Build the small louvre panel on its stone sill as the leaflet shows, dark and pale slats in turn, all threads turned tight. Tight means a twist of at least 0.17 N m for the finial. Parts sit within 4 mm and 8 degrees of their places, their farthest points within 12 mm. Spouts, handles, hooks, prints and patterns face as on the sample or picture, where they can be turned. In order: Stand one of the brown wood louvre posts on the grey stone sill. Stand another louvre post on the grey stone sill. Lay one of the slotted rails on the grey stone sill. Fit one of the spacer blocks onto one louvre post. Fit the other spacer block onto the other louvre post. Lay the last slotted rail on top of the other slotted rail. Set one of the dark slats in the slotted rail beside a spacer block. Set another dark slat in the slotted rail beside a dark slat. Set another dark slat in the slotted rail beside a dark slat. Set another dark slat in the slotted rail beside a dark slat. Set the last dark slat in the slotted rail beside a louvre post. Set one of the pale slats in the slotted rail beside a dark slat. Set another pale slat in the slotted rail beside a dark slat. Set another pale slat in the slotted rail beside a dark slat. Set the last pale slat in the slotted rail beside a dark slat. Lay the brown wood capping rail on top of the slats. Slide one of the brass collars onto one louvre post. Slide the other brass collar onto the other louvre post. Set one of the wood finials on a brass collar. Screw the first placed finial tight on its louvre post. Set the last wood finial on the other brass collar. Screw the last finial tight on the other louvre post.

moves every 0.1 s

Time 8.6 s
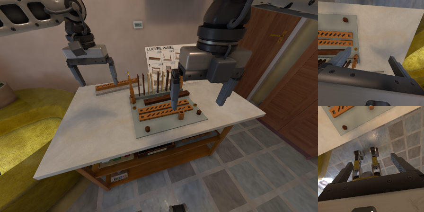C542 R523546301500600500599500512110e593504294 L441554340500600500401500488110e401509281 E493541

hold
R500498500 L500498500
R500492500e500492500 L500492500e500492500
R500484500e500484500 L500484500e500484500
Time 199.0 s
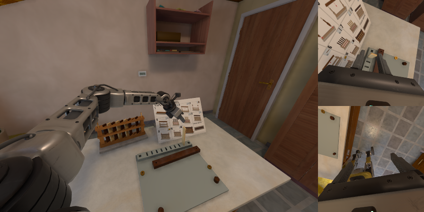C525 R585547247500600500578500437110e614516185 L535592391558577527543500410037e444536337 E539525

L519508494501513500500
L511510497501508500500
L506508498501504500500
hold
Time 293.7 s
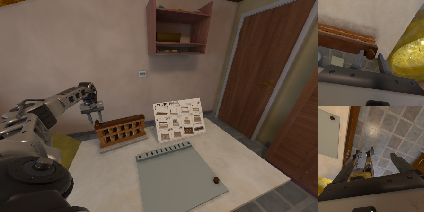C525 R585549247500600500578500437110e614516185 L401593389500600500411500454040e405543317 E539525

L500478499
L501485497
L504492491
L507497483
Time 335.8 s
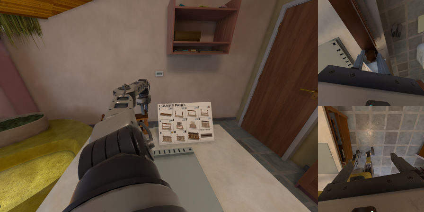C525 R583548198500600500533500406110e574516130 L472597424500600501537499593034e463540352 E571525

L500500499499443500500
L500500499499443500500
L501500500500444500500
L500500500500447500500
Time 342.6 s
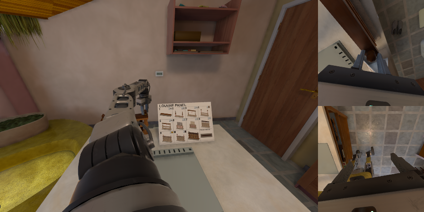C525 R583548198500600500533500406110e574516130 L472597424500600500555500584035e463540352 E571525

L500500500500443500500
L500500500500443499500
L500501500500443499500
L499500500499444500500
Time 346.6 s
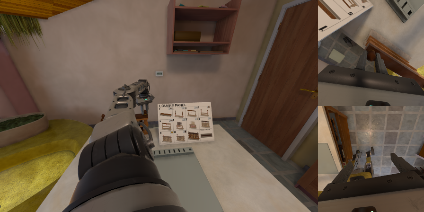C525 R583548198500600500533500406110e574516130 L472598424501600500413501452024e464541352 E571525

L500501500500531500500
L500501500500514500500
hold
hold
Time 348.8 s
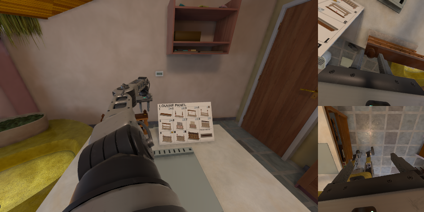C525 R583548198500600500533500406110e574516130 L472592424501600500405501469041e463540352 E571525

L500477500e507506502
L501480500e510506502
L500483500e509502502
L500486500500500501500e508500502
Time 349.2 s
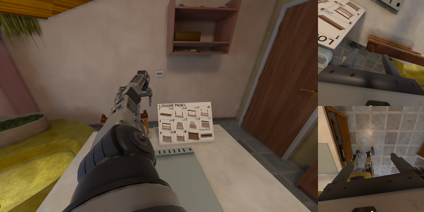C525 R583548198500600500533500406110e574516130 L472584424501600500405501469070e467541353 E571525

L499492500
L500497500
hold
hold
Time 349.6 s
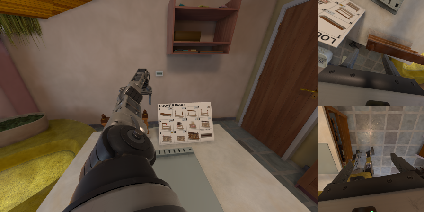C525 R583548198500600500533500406110e574516130 L472581424500600500405500469070e468541353 E571525

hold
hold
hold
hold
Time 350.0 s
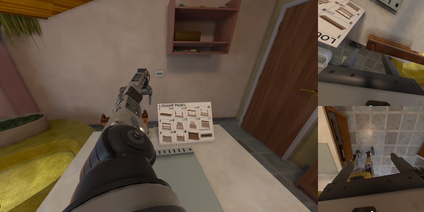C525 R583548198500600500533500406110e574516130 L472581424500600500405500469070e468541353 E571525

hold
hold
hold
hold
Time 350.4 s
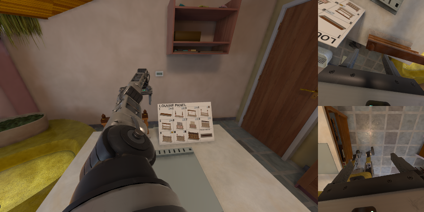C525 R583548198500600500533500406110e574516130 L472581424500600500405500469070e468541353 E571525

done
